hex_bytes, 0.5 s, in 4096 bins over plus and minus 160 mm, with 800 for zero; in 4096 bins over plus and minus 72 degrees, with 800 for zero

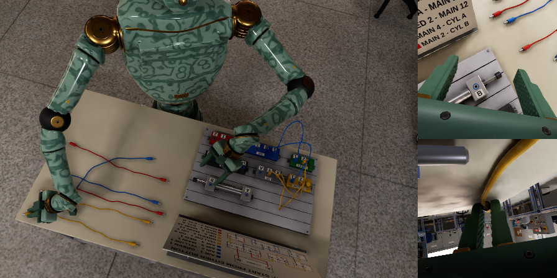R -563 1248 245, -80 58 -13, 16 0 -99, 10. L 97 1046 354, -48 81 -33, -57 0 82, 72. Base. Camera 2083, 8 90 42, 100 -9 0

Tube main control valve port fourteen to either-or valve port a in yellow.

73373C41E8A58DD894FFF80080080080080080058E800800800
